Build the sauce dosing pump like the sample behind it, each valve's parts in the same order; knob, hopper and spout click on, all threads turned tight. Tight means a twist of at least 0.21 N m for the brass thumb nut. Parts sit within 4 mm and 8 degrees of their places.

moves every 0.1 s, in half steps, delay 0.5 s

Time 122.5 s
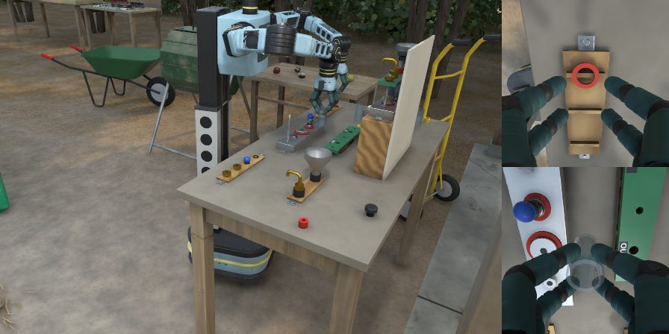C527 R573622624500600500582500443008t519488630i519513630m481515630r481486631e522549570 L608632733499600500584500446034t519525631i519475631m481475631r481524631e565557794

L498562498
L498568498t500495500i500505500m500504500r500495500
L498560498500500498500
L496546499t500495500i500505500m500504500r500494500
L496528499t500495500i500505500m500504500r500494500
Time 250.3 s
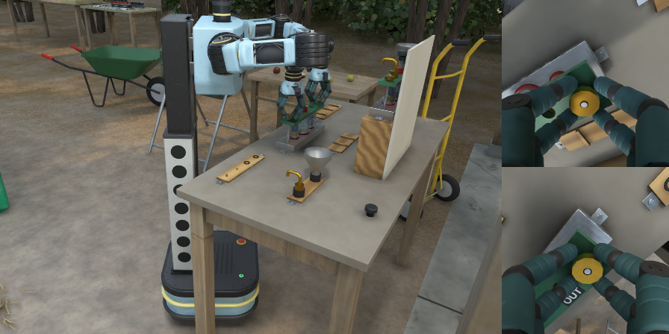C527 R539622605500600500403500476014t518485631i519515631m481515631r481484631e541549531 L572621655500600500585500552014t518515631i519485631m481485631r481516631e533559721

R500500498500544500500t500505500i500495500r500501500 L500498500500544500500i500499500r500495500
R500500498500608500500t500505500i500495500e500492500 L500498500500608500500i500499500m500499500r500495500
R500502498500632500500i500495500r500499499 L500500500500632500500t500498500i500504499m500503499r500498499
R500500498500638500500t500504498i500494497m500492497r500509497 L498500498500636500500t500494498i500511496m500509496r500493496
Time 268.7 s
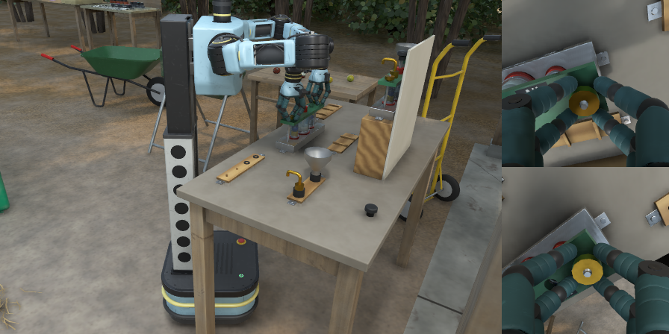C527 R539622605500600500411500455014t518485631i519515631m481515631r481485631e541549531 L572622655500600500572500569014t518515631i519485631m481484631r481515631e533560721

R500500498500598500500t500505500r500499500 L500500500500598500500m500499500r500495500
R500500498500620500500t500507497i500488494m500487495r500512495 L500500498500620500500t500496498i500506498m500505498r500495498
R500500500500626500500t500514492i500477486m500475488r500525488e500496502 L498500498500624500500t500488495i500518492m500518492r500485492
R500500500500626500500t500520487i500469478m500467481r500532481 L498500498500624500500t500481490i500528484m500528484r500475484
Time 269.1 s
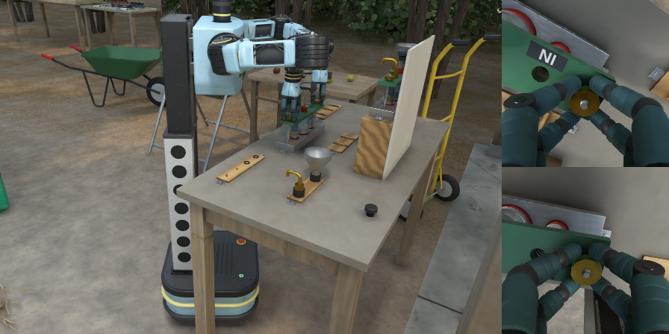C527 R539623605500600500470500405005t518489631i519510632m481513631r481488631e541550531 L572622655500600500500500600006t519511632i519489631m481488631r481511631e533559721

R500500500502626500500t500518489i500472480m500471482 L498500498500626500500t500481489i500529481m500529482r500473481
R500500500502626500500t499516490i500473481m500472483r500526483e498496502 L498500500500626500500t499485491i500527483r500474482e502496498
R500500500500626500500r500522485 L498498500500626500500m500523485
R500500500500626500500 L498498502500626498500t498488493
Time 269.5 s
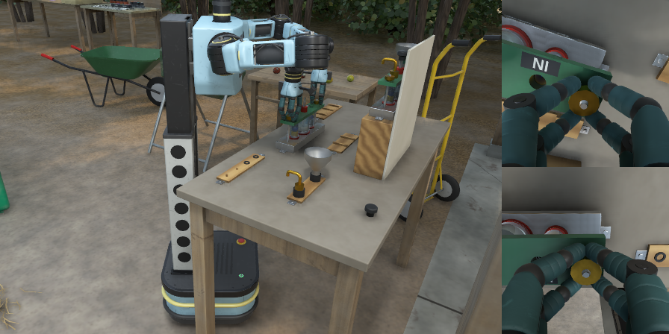C527 R539622605500600500438500422000t519493632i519506632m481512631r481490631e541550531 L572622655500600500537500593005t519509631i519488631m481489631r481507631e533560721

R500502500500624500500 L500500502500626498500
R500502500502624500500e500498498 L500500502500624498500
R500502500502626500500 L500500502502624500500
R500502500500626500500 L500500502502624500500
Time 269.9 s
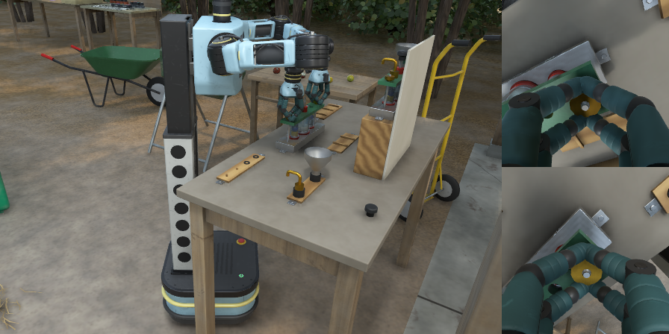C527 R539623605500600500401500487000t520497629i519503630m481506629r481499628e541549531 L572623655500600500591500542000t520500627i519494629m481499628r481504629e533560721

R500502500500626500500e500500500 L500500502500626500500
R500502502500624500500 L500500502500626500500
R500502502502626500500e498492502 L500500502500626500500
R502502500502622500500 L500500502500622500500
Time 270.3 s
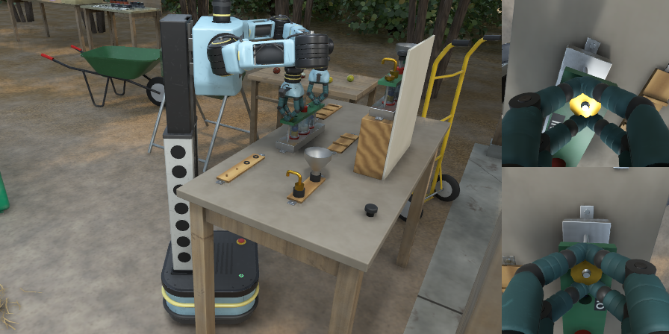C527 R539623605500600500419500559000t520497629i519503630m481506629r481500628e541549531 L571623655500600500594500467000t520500627i519494629m481499628r481504629e533560721

R502502500500610498500 L500500502500610500500e500494500
R502502500500594498500 L500500500500594498500
R502502500500584498500 L500500500500584498500
R502502500502580500500 L500500500500580500500
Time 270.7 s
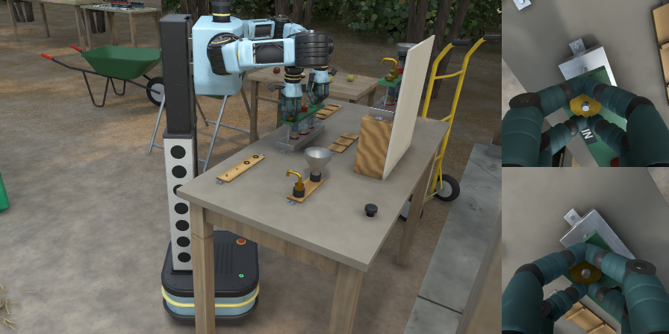C527 R539623605500600500483500599000t520497629i519503630m481505629r481500628e541549531 L571623655500600500546500411000t520500627i519495629m481499628r481504629e533560720

R502502500500578500500i500474482m500476484 L500502500500578500500t498490495i500523486m500518488r500476485
R502502500500578500500 L500502500500578500500t498492496i500520488m500515490r500479487
R500502500500578500500e500498502 L500500500500578500500t498491495i500522487m500517489r500477486
R500502500500580498500 L500500500500578500500t498489494i500525485m500520487r500474484
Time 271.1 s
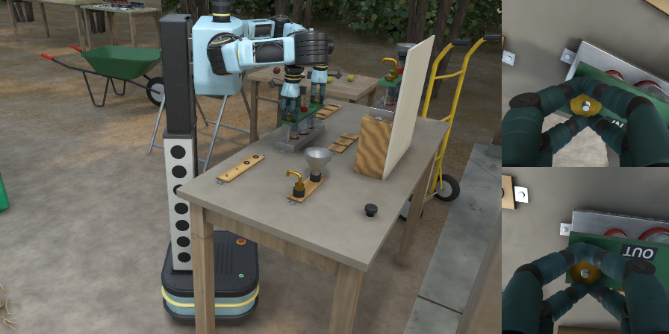C527 R539623605500600500549500587000t520496629i519502629m481505629r481499628e541547531 L571623655500600500479500402000t520500627i519495629m481499628r481505630e533559720

R500502500500580498500 L500502500500578500500t498488492i500526483m500521485r500473482
R500502500500578500500 L500502500500578500500t498488493m500521486
R500502500500578500500e500496502 L500502500500578500500
R502502500500578500500 L500502500500578500500
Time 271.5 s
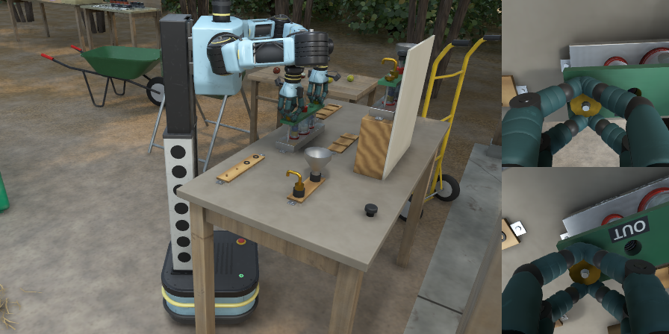C527 R539623605500600500584500554000t520496629i519502629m481505629r481499628e541548531 L572623655500600500436500423000t520500627i519495629m481499628r481505630e533560720

R500502500500578500500 L500502500500580500500e500496500
R500502500500578500500 L500502500500580500500
R502502502500578500500 L500502500500578500500
R502502502498578500500e502494508 L498502500500578500500
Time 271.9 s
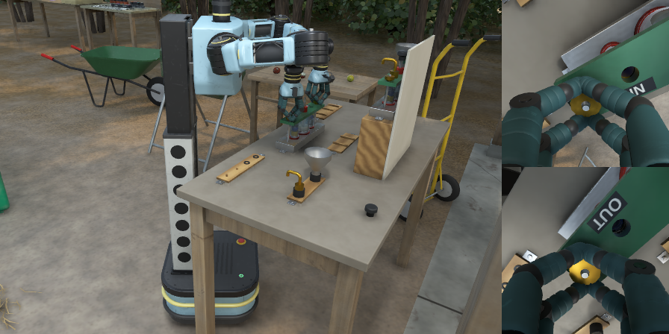C527 R539623605500600500600500509000t520496629i519502629m481505629r481500628e541548531 L572623655500600500408500461000t520500627i519494630m481499628r481505630e533560720

R502502502500578500500 L498502500500578500500
R502502502500580500500 L498502500500580500500
R502502502500580500500 L498502500500580500500
R502502502500574500500 L498502500500576500500e500496500
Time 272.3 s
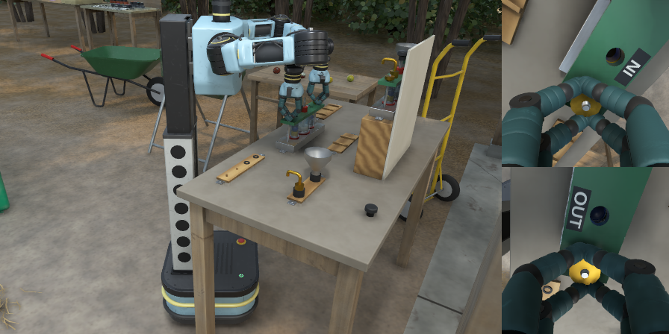C527 R539623605500600501593500462000t520496629i519502629m481505629r481500628e541547531 L572623655500600500400500508000t520500627i519494630m481499627r481506630e533559720

R502502502498552500500 L498502500500552502500
hold
L498502500500508500500
R502502502500502500500
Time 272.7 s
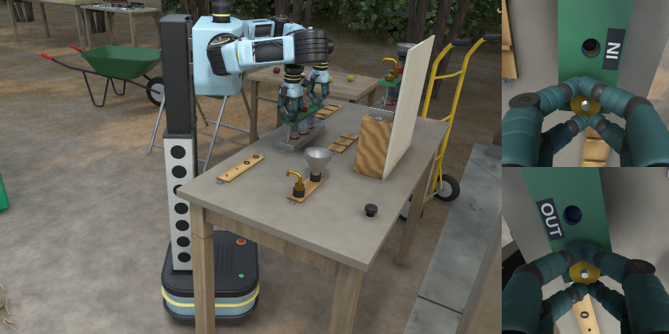C527 R539623605501600501565500424000t520496629i519502629m481505629r481500628e541547531 L572623655500600500415500553000t520499627i519493630m481500627r481506630e533560720

hold
hold
R502500502 L498500500t499490494m500519487
R502498502t499511494i500483489m500483490r500513491 L498498500t499496497i500520488m500512492r500479488
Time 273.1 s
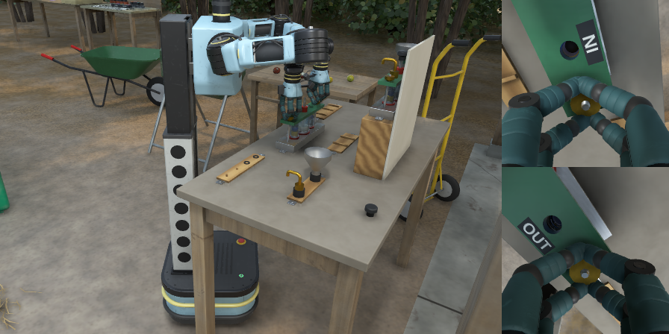C527 R539623605501600500535500406000t520496629i519502629m481505629r481500628e541546532 L572623655500600500438500578000t520499627i519493630m481500627r481507630e533559720

R502496502t499499499i500500497m500498498r500498499 L498494500t499507502i500505497m500497500r500495497
R502492502500492500500t499490502i500512502m500509502r500487503 L498492500500494500500t499515504i500493500m500486503r500507500
R502492502500454500500t499488502i500515502m500511502r500486503 L498492500500456500500t499516504i500491501m500484504r500508501
R502492502500412500500t499489503i500515503m500511503r500485504e499498496 L498492500500414500500t499515503i500491501m500483504r500509501
R500496500500382500500t499495501i500510501m500509502r500489502e499502496 L498498500500382500500t498510502i500494501m500487503
